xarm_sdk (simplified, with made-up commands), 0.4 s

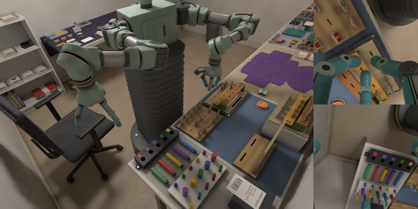R 429 -455 308, 0 0 -100, 0 100 0, 142, tips 0 -82 147, 71 41 147, -71 41 147. L 400 136 144, -5 -1 -100, -97 -23 5, 18, tips 0 17 146, 15 -8 146, -15 -9 146. Base. Camera 947 -486 781, -65 34 -68, 53 84 -9
right.set_servo_cartesian([428.7, -455.3, 307.6, -180.0, -0.1, 180.0])
right.set_gripper_position(850)
right.move_thumb(0.0, -81.8, 146.7)
right.move_index(70.7, 40.8, 146.7)
right.move_middle(-70.7, 40.8, 146.7)
left.set_servo_cartesian([399.6, 136.0, 144.5, 177.0, 0.1, -76.5])
left.set_gripper_position(108)
left.move_thumb(0.0, 17.1, 146.2)
left.move_index(14.6, -8.4, 146.5)
left.move_middle(-14.8, -8.5, 146.3)
base.move(0.0, 0.0, 0.0)

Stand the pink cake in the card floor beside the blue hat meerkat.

right.set_servo_cartesian([428.7, -455.7, 307.5, -180.0, -0.1, 180.0])
right.move_index(70.7, 40.8, 146.8)
left.set_servo_cartesian([411.6, 75.0, 89.8, 176.9, 0.2, -77.1])
left.set_gripper_position(109)
left.move_thumb(0.0, 17.9, 146.2)
left.move_index(15.0, -8.5, 146.6)
left.move_middle(-14.4, -8.9, 146.4)
base.move(0.1, -0.1, 0.0)
